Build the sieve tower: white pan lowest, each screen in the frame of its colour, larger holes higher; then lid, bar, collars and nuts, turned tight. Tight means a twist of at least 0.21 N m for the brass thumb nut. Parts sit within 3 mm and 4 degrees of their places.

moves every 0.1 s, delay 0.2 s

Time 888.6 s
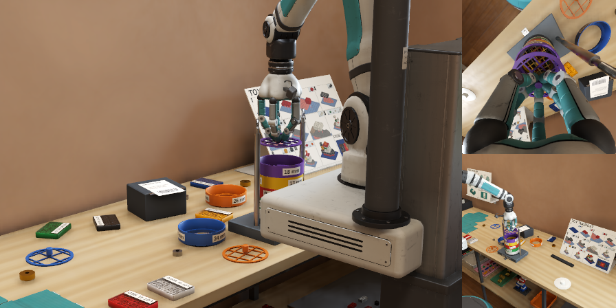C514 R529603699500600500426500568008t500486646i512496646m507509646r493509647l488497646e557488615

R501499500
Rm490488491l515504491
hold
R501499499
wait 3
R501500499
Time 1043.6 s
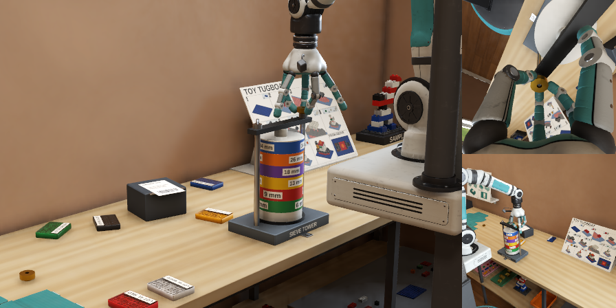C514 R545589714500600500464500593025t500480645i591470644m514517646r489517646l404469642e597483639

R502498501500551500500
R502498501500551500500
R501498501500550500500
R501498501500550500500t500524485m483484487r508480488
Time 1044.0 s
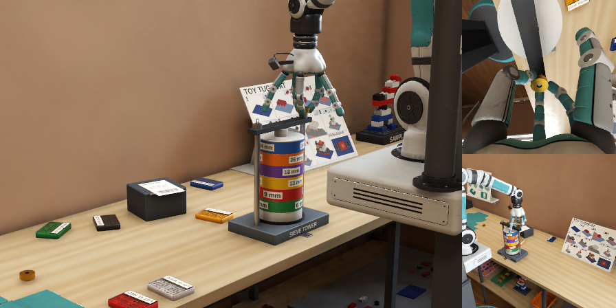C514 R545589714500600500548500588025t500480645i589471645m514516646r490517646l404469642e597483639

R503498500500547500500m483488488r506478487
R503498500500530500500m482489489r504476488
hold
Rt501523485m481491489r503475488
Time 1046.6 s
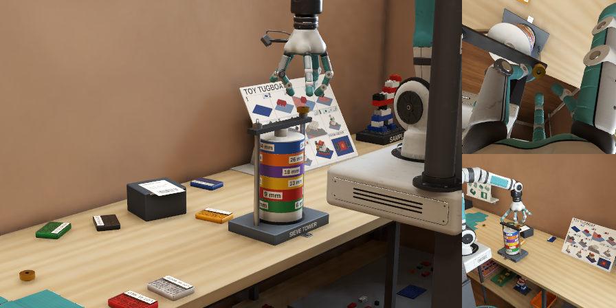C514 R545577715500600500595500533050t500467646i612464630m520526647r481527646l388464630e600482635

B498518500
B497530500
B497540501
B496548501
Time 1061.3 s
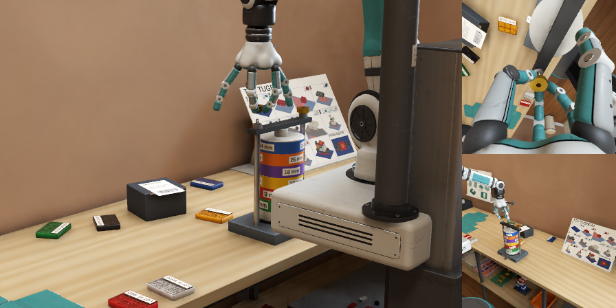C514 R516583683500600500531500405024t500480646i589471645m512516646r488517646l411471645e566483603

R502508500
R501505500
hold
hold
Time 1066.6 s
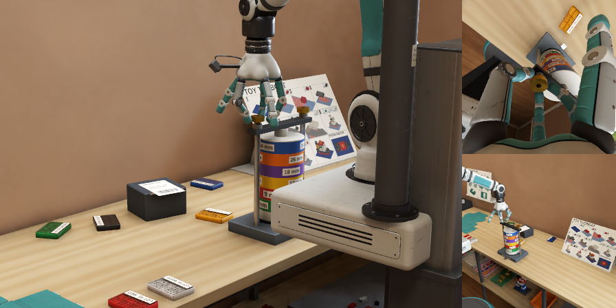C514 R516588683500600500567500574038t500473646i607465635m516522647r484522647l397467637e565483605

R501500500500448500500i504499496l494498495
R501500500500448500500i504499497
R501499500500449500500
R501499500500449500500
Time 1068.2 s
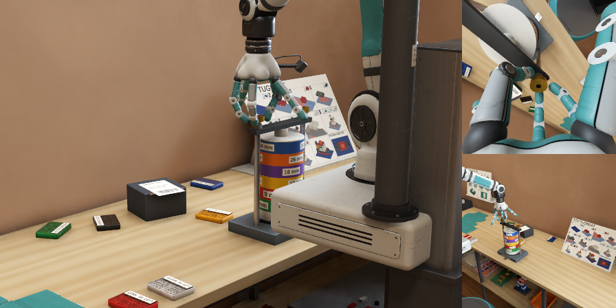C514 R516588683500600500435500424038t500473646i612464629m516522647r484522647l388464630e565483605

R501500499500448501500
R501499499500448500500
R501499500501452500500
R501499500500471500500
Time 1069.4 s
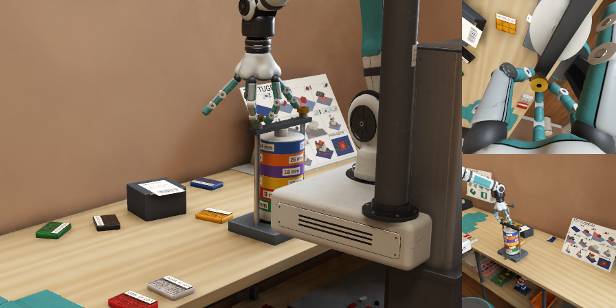C514 R515588683500600500534500406031t500476646i612464629m514519647r486519647l388464630e565483605

R502499500500506501500t500499500m497496500r503495500
R502500500500517501500t500501499m499499499r501498499
R501500500500529500500t500511494i498501502m495493495r506491494l501500501
R500500501500540500500t500521488i494502505m490487490r511484488l504501504
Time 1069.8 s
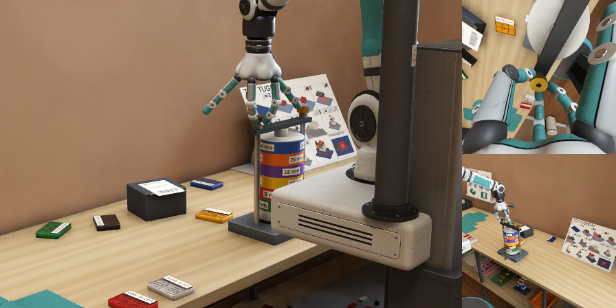C514 R516588683500600500525500403028t500476647i612464629m512517647r488517648l388464630e565483604

R500499501500547500500t500526484m487483487r513479485l506502505
R501499501500551500500i494502505r511478485l507502506
R501499500500552500500t500524485i494502505l506502505
R501498500500551500500i494502505l506502505
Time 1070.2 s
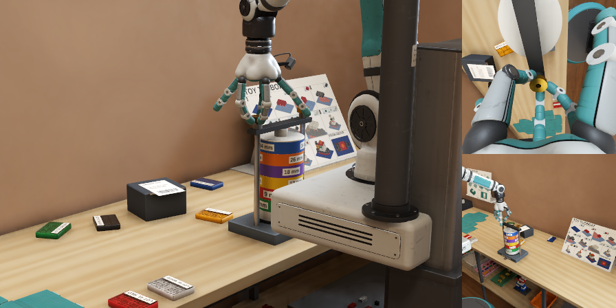C514 R515588683500600500453500412024t500480645i607466634m511515645r490518646l393465634e565483605

R501499500500551500500i494502504l506502505
R501499500500552500500i494502504r511477485
R502498500500552500500i494502504r510477485
R502499500500551500500i493502504
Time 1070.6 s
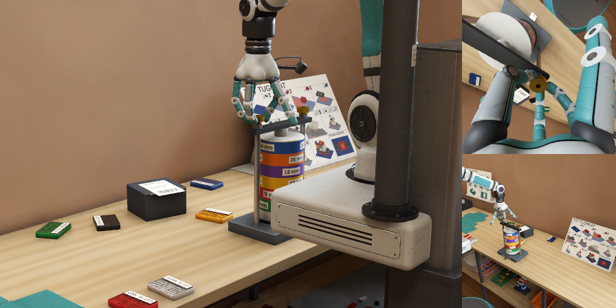C514 R515588683500600500408500462024t500480645i600468639m511515645r490518646l399467639e565483605

R502499500500551500500
R502498500500552500500
R502499500500552500500i497501501m488484489r510476485
R502499500499551500500
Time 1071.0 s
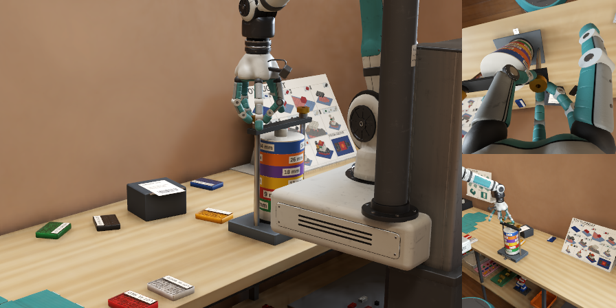C514 R515588683500600500412500548024t500480645i593470643m511515645r489517647l400468640e565483604

R502498499499551500500i497501501
R502499499500552500500
R502499499500552500500
R502499499500551500500
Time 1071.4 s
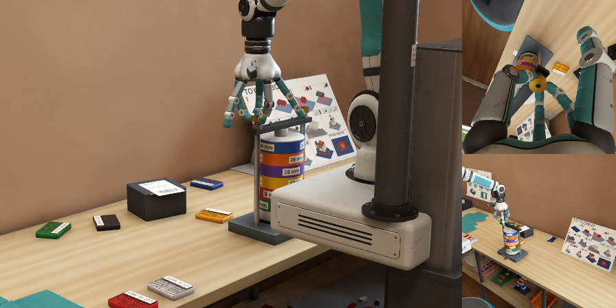C514 R515588683500600500473500596024t500479645i590471645m511515645r489517647l400468640e565483605

R502499499500551500500
R502499498500552500500
R502499498500552500500
R501499498500551500500
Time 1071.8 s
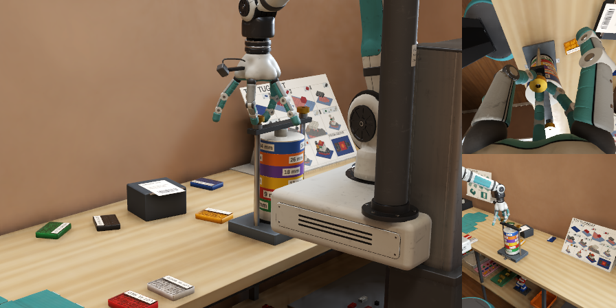C514 R515588683500600500550500587024t500480645i590471645m511515646r489517647l400468640e565483605

R501499498500551501500t500523486r510476484
R501499498500552501500
R501499498500552500500
R500499499499551500500
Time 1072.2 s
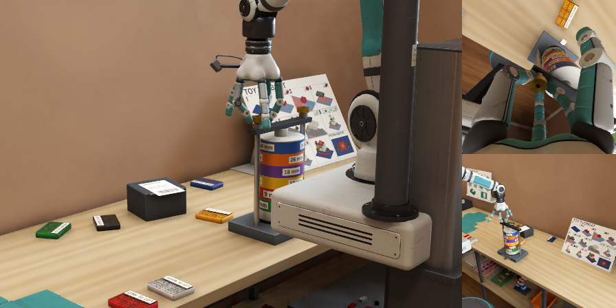C514 R516588683500600500597500525024t500479645i590471645m511515646r489517647l400468640e565483605

R500499499500551500500
R500499499500552500500
R500499499500548501500
R500499499500529501500
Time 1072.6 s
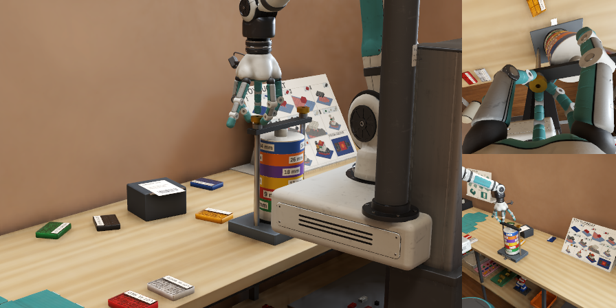C514 R516588683500600500586500449024t500479645i590471645m510515645r488517647l400468640e565483605

R500499499500510500500r510475484
hold
hold
Rt500518490m492488492r509482489
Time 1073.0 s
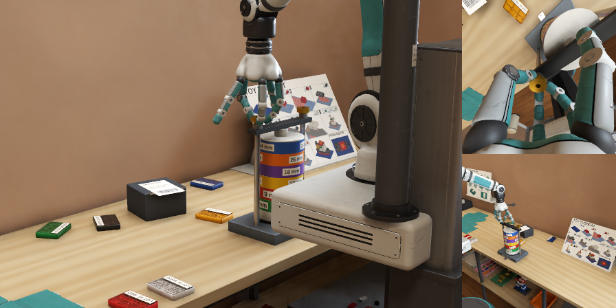C514 R516588683500600500569500428023t500479646i590471645m510515645r488516647l400468640e565483605

R500499500500498500500t500506497m497496498r503493497
R500499500500496500500t500499500m500501500r500501500
R500499500500493500500
R500499499500483500500m501500500r499500500
R500499499500471500500t500499499m501500499r499500499
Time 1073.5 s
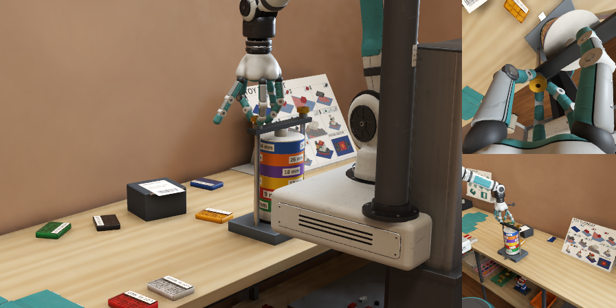C514 R516588683500600500573500432028t500477646i590471645m511517646r487519647l400468640e565483605

R500499500500460501500t500497499m502501499r498502499
R501500500500452501500t500497499m503502499
R501500500500449500500t500498500
R501499500500448500500t500500501
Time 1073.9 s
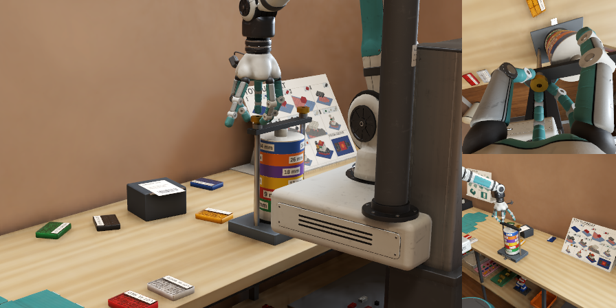C514 R516588683500600500599500483032t500475645i590471645m513520646r486519646l400468640e565483605

R501499500500448500500t500500501i510497494m502502501r499502501l494498496
R501499500500449500500i516495491r499502500l493498495
R501500500500449500500t500499500i514495491
R501500500500449500500i511496492l496499497
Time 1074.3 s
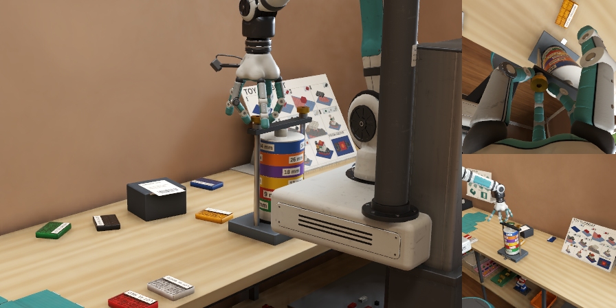C514 R515588683500600500581500559036t500474646i598468640m515521646r485521647l397466637e565483605

R501499499500448500500i509497493l495498496
R501499499500448500500l495498496
R501499500500449500500i504499496
R501499500500449500500l496499496
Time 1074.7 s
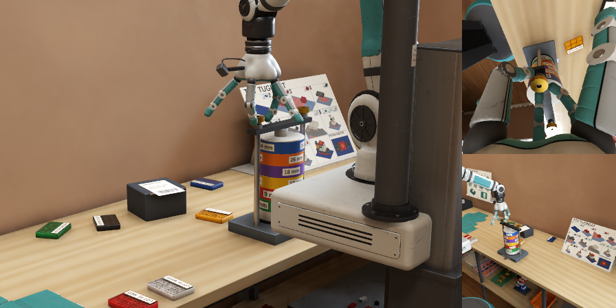C514 R515588683500600500524500597037t500473646i610464632m515521646r484522646l392465634e565483605

R501500500500449500500i501500499l497499497
R501500500500448500500i502499498
R501499500500448500500i502499498
R501499500500449500500i504499496
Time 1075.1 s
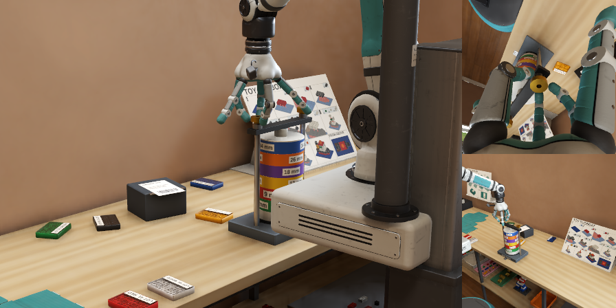C514 R515588683500600500439500580037t500473646i610464632m515521646r484522646l388464630e565483604

R501499500500449500500
R501499500500449500500
R501500500500448500500
R501500500500448500500
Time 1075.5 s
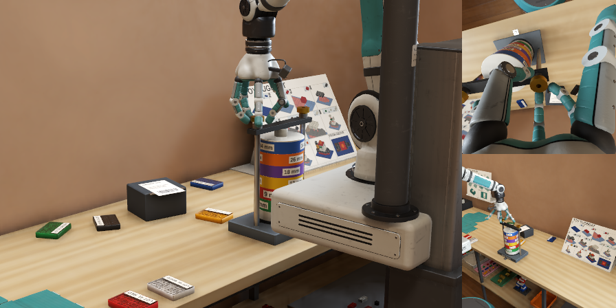C514 R515588683500600500401500513037t500473646i610465632m515521646r484522646l388463629e565483604

R501499500500449500500
R501499500500449500500
R501500499500449500500
R501500499500448500500
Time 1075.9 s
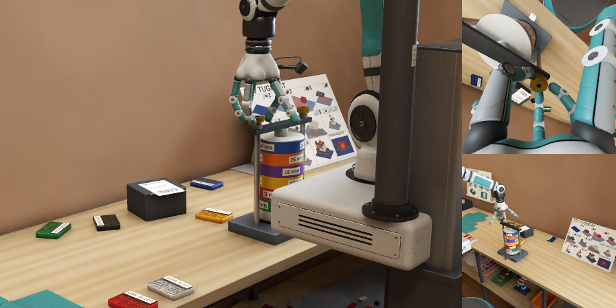C514 R515588683500600500421500438037t500473646i610465632m515521646r484522646l388463629e565483605

R501499500500448500500
R501499500500449500500
R501499500500449500500
R501499500500452500500
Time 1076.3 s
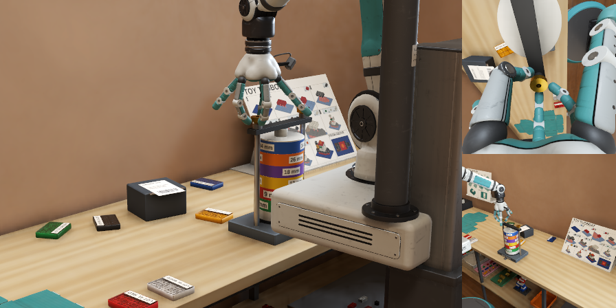C514 R515588683500600500489500401037t500473646i610465632m515521646r484522646l388463629e565483605

R501500500500471501500
R502500499500490501500
hold
R501499500
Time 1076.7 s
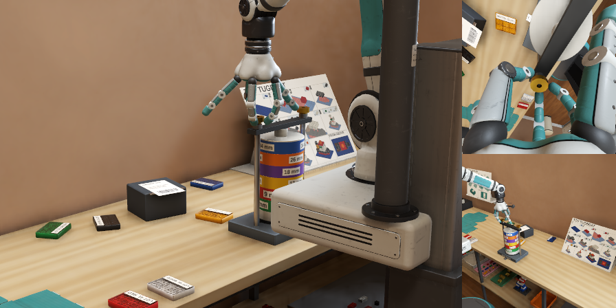C514 R515588683500600500535500406037t500473646i610465632m515521646r484522646l388463629e565483605

Ri503499497m500499500r500499500
R501499500500501500500t500504500m498497500r502496500
R501499500
R501499500500502500500m497497500r503497500
Rt500504500m497497500r503497500
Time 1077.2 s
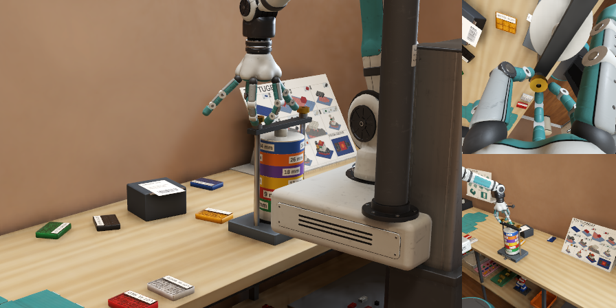C514 R516588683500600500535500406034t500475646i611464631m515520646r485520646l388463629e565483605

R501500500500503500500t500499500i502499498m498496500r503497500
R501500500500506500500m501500500r503496500
R501500499500517500500t500505498m497496498r502496498
R501500500500529500500t500516493i499500501m492489493r507489493l505502504
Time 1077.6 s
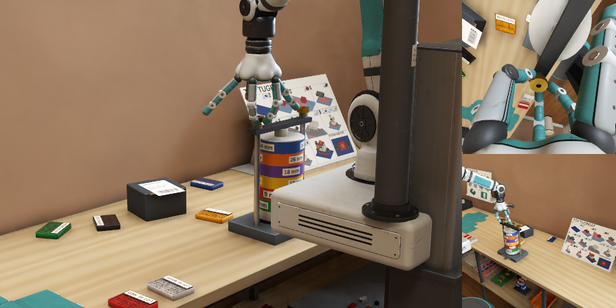C514 R516588683500600500530500405029t500476646i611464631m513518647r487518647l388463629e565483605

R501499501500540500500t500524486i496501504m487483488r511483487l506502505
R501499500500547500500t500525484i493502506m487483487r512480486l506502505
R501499500500551500500t500524485i493502506m487482487l506502505
R501499500500552500500i494502505l506502505
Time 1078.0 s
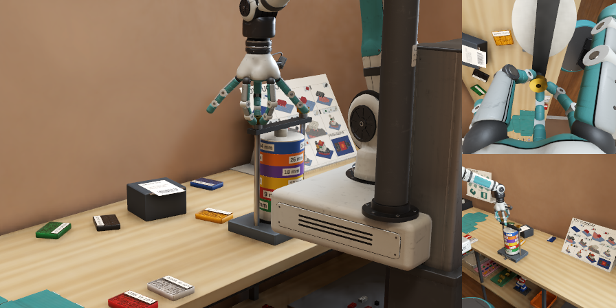C514 R516588683500600500481500402024t500479645i609465633m511516646r490518646l392465633e565483605

R501499500500551500500i495502504r510479487l506502504
R501499500500551500500l506502504
R501499500500552500500l507502504
R501499500500552500500l507502504
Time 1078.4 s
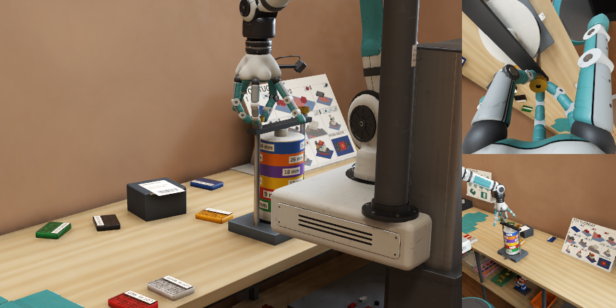C514 R515588683500600500423500436024t500480645i602467638m511515645r490518646l398467638e565483605

R502499500500551500500i499500501l507502504
R502499500500551500500l507502504
R502499500500552500500
R502499500500552500500
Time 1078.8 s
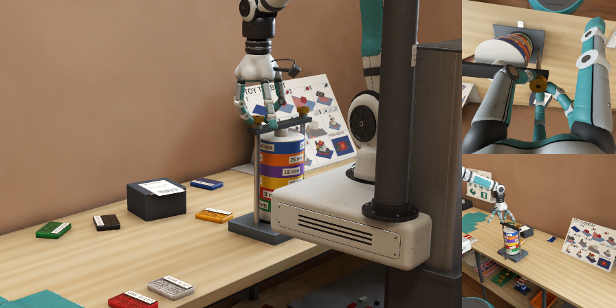C514 R515588683500600500401500510024t500480645i600468640m511515645r490518646l406469642e565483605

R502499500499551500500m487483488r509478487
R502499500499551500500
R502499499500552500500
R502499499500552500500
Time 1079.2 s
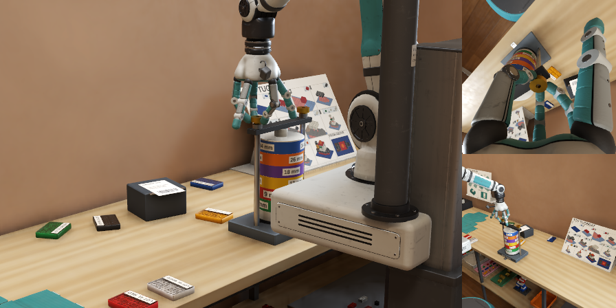C514 R515588683500600500438500578024t500480645i599468640m511516645r490517646l410471645e565483605

R502499499500552500500
R502499499500552500500
R502499499500551500500
R502499499500551500500
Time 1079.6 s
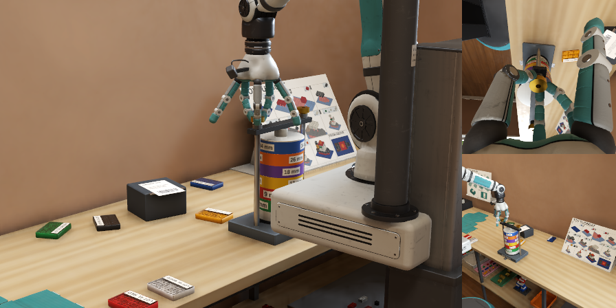C514 R515588683500600500513500599024t500479645i599468640m510516645r489517646l411471645e565483605

R502499498500552500500
R502499498500552501500
R501499498500551501500
R501499498499551500500
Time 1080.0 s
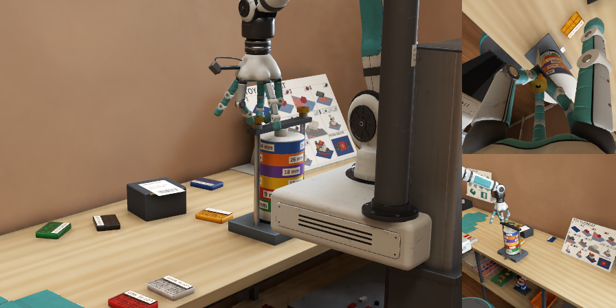C514 R515588683500600500580499561024t500479645i599468640m511516645r489517646l411471645e565483605

R501499499499552500500
R501499499500552500500
R500499498500552500500r509478486
R500499499500548500500
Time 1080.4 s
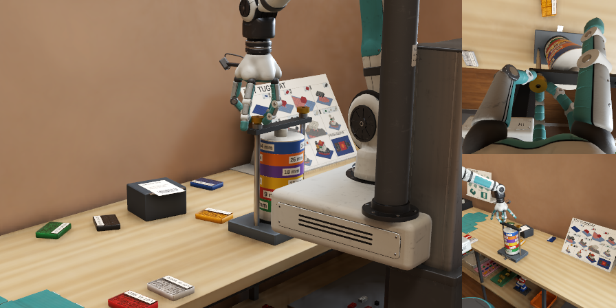C514 R516588683500600500599500486023t500479645i599468640m510516645r489517646l411471645e565483605

R500499499500529500500
R500499499500510500500
hold
hold
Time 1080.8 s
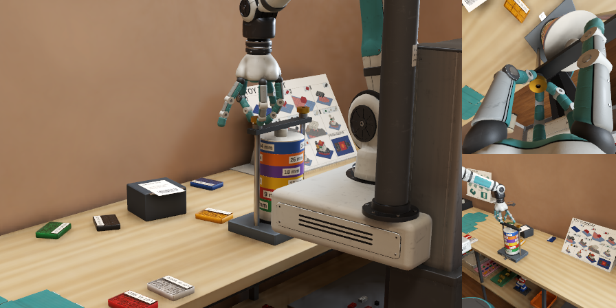C514 R516589683500600500570500429023t500479645i599468640m510516645r489517646l411471645e565483605

Rt500518489m491486491r508484490
R500499499500498500500t500506497m497495497r502494497
R500499499500496501500t500499500m500501500r499500500
R500499499500493501500
R500499499500482500500m500500499r500501500
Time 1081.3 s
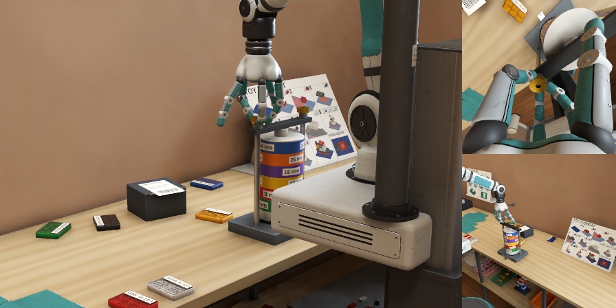C514 R516588683500600500570499429025t500478646i599468640m511516646r489518646l411471645e565483605

R500499500500471500500t500500499m500500499r500501500
R501499500500460500500t500498499m502501499r499502499
R501499500500452500500t500497500m503501500r498502500
R501500500500449500500t500498500
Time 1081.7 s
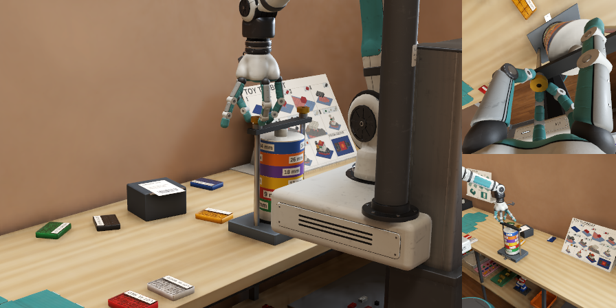C514 R516588683500600500590500456029t500477646i599468640m511519646r488519646l411471645e565483605

R501500500500448501500i502499498m502502500r498502500l496499498
R501500500500448501500t500499500i507498494m502502500r498502500l487496492
R501499500500449500500t500499501i510497492m502502501l487496492
R501499500500449500500t500499501i510497492l487496492
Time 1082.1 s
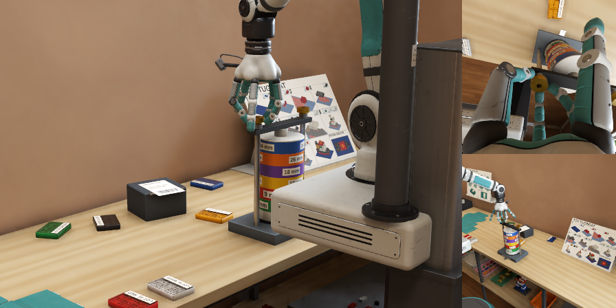C514 R515588683500600500595500532034t500475645i600467640m514520646r486521646l409470644e565483605

R501499500500448500500t500499501i507498494l489496492
R501499499500448500500i504499496r499500500l491497492
R501500499500449500500
R501500500500449500500i502499498
